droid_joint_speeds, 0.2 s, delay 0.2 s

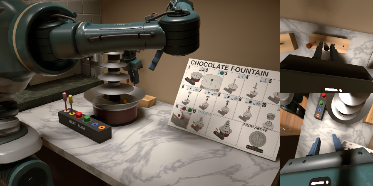R joints 100 66 -90 100 -59 96 -82, 404 -277 284, -21 36 -91, 87 50 0, 40. L joints 90 -4 -118 37 -77 60 38, 660 30 113, 29 -1 -96, -6 -100 0, 24. Torso joints 504. Base. Camera -318 -813 487, 73 60 -32, 64 -77 1

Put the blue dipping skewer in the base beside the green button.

[0.00, 0.00, 0.00, 0.00, 0.00, 0.00, 0.00, 0.64, 0.00, 0.00, 0.00, 0.00, 0.00, 0.00, 0.00, 1.00, 0.000, 0.000, 0.000, 0.00]
